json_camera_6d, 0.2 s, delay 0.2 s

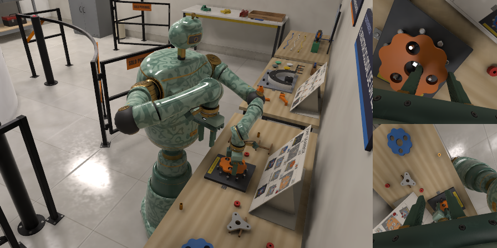R 75 62 1051, -3 84 54, -72 -39 57, 42. L 226 212 1335, -4 84 55, -9 54 -84, 50. Base. Camera 968, 4 -84 -54
{"right": {"position": [0.075, 0.062, 1.051], "rotation": [-0.690, 0.371, -0.622, -0.723, -0.389, 0.570], "gripper": 0.042}, "left": {"position": [0.226, 0.212, 1.335], "rotation": [0.995, 0.079, -0.054, -0.088, 0.542, -0.836], "gripper": 0.050}, "base": [0.000, 0.000, 0.000]}

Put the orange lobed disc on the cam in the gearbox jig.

{"right": {"position": [0.075, 0.062, 1.051], "rotation": [-0.690, 0.371, -0.622, -0.723, -0.389, 0.571], "gripper": 0.042}, "left": {"position": [0.224, 0.235, 1.350], "rotation": [0.995, 0.079, -0.054, -0.088, 0.543, -0.835], "gripper": 0.040}, "base": [0.000, 0.000, 0.000]}
